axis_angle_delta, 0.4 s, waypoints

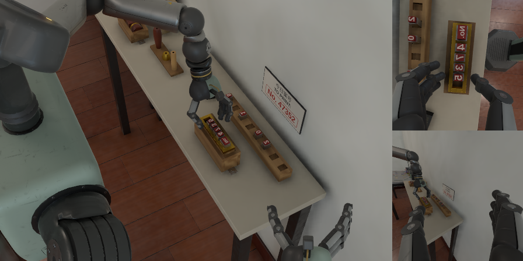R 493 -276 1142, 63 77 -7, 77 -61 20, 126, tips 0 -75 145, 23 74 147, 0 74 147, -23 74 147. L 531 210 918, 3 -32 -95, -100 -2 -2, 50, tips 0 35 145, 23 -42 147, 0 -32 147, -23 -42 147. Base. Camera 82 -603 1989, 28 57 -77, 89 -45 -1

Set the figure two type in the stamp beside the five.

right position: 0.0 0.0 0.0; rotation: -0.38 -0.93 -0.02 0.1
left position: 0.0 0.0 0.6; gripper: 4.6; thumb: 0.0 -0.3 0.0; index: 0.0 0.0 0.0; middle: 0.0 0.0 0.0; ring: 0.0 0.0 0.0
base: 0.0 0.0 0.0
